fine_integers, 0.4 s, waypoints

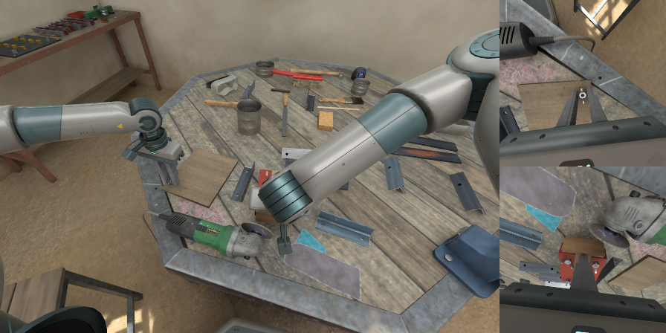R 474 12 76, 49 4 -87, -7 100 1, 0. L 535 365 26, 0 0 -100, 12 99 0, 24. Base. Head 11 47. Camera 131 18 599, 67 13 -73, 20 -98 0
47408,1180,7629,-858,26230,314,0,53470,36515,2643,-1923,-31342,-28,2368,0,0,0,1989,8209

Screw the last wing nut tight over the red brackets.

47415,1156,6857,-852,26337,328,0,53473,36477,2621,-1927,-31338,-24,0,-17,7,-3,1971,8212
